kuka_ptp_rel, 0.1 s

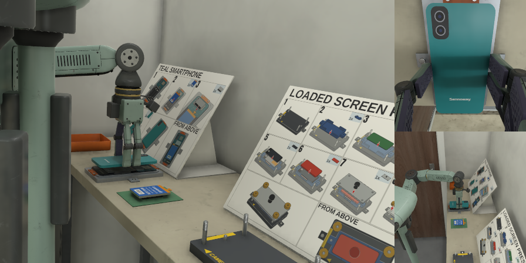R joints -23 103 77 109 73 97 -22, 603 -248 48, 0 0 -100, -92 -40 0, 72. Torso joints 571. Base. Camera -461 -249 333, 97 -16 -19, -15 -99 8

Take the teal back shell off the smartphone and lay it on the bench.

PTP_REL {A1 -1.36, A2 0.15, A3 -1.08, A4 -0.06, A5 0.77, A6 -0.49, A7 1.27}
GRIP(61.9)
